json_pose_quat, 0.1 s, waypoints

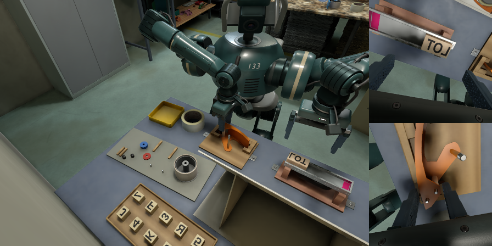R 307 31 921, 0 0 -100, 99 -13 0, 38. L 352 301 1009, 0 0 -100, 0 -100 0, 110. Base. Camera 869 229 1513, -59 -40 -70, -49 87 -7
{"right": {"position": [0.307, 0.031, 0.921], "rotation": [0.002, -0.753, -0.658, 0.002], "gripper": 0.038}, "left": {"position": [0.352, 0.301, 1.009], "rotation": [0.000, -1.000, -0.001, 0.000], "gripper": 0.110}, "base": [0.000, 0.000, 0.000]}

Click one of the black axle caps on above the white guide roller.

{"right": {"position": [0.308, 0.030, 0.937], "rotation": [0.002, -0.756, -0.655, 0.001]}, "base": [0.001, 0.000, 0.000]}
